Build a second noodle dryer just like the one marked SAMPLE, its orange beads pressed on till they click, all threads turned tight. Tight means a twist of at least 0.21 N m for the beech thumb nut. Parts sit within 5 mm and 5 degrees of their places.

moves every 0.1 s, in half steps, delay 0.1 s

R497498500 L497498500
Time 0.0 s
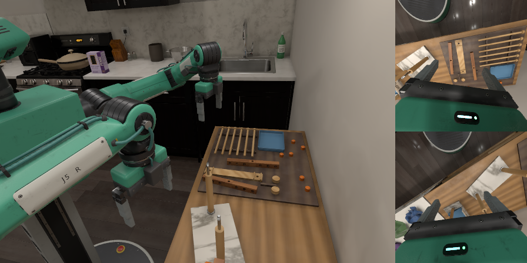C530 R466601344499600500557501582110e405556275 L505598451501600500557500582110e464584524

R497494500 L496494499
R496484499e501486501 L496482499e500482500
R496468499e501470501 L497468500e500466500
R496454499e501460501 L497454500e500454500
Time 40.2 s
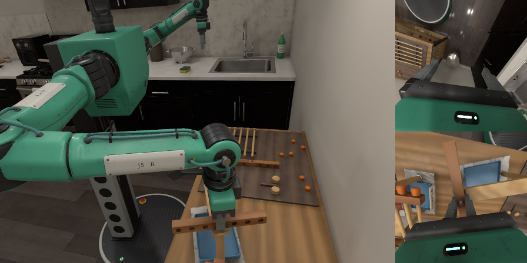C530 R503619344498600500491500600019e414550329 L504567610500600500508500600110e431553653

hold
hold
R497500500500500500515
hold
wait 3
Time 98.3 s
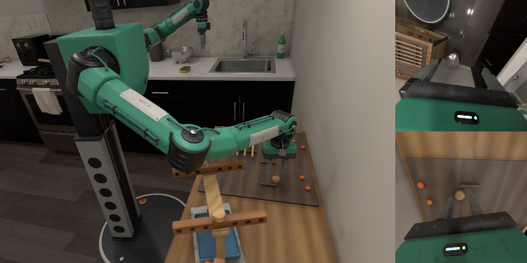C530 R563655426499600499400499501040e487585377 L504567611500600500508500600110e430553653

hold
hold
hold
hold
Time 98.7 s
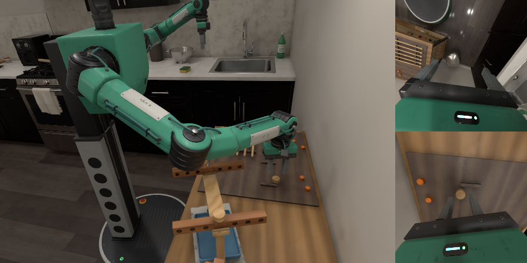C530 R564656427499600499400499499040e488585377 L504567611500600500508500600110e430553653

R497498497
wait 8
R499480499
R499458499
R499436499
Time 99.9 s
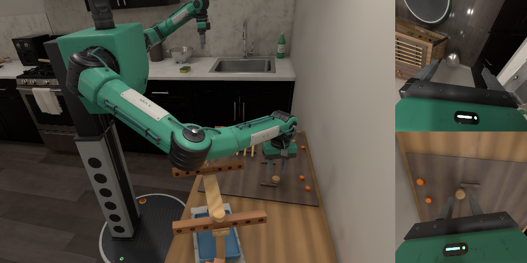C530 R564653427499600499400499499040e488583376 L504567611500600500508500600110e430553653

R496426499
R499420499
R497426497
R497440497
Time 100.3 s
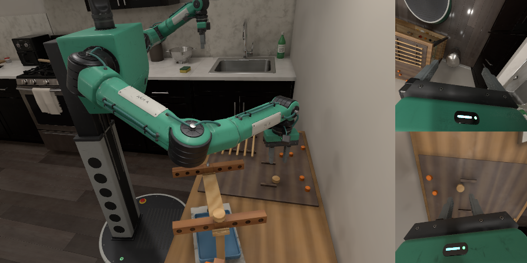C530 R564638427499600499400499499040e488577374 L504567611500600500508500600110e430553653

R497458500500500500500
R497476500
hold
hold
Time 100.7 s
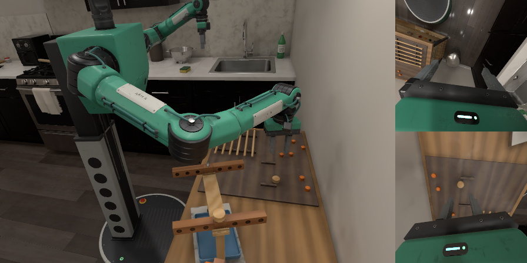C530 R564630427499600499400499499040e489575373 L504567611500600500508500600110e430553653

hold
B497498505
B489492518
B481485532
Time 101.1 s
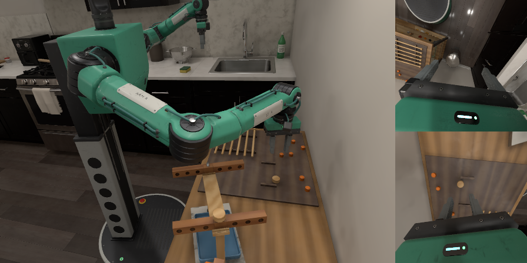C530 R564631429499600499400499497040e489575374 L500568612500600500506500600110e425553653

B479483536
B485488527
hold
hold
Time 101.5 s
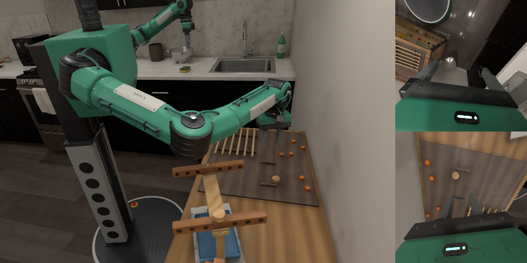C530 R559629436500600499401500489040e491575376 L481566614501600501498499600110e407554650

hold
hold
hold
hold
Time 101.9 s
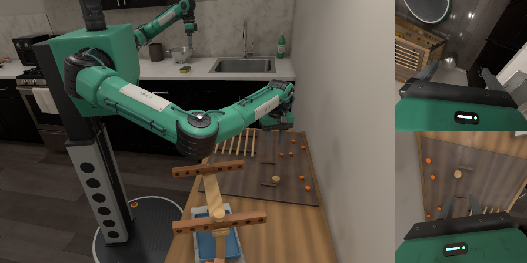C530 R561631438499600499401499489040e492575377 L484567615500600500498500600110e407553650

hold
hold
hold
hold
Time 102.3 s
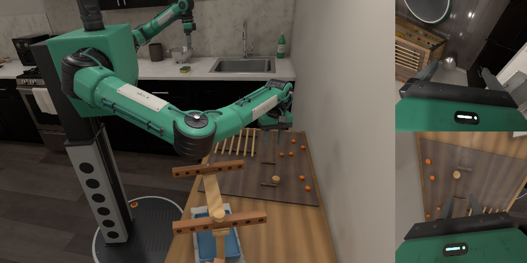C530 R561631437499600499401499489040e492575377 L484567615500600500498500600110e407553650

hold
R497506497e502510504 L496504496e501502501
R497522497e502524504 L497522497e501518501
R499540499e502540504 L499540499e500534500
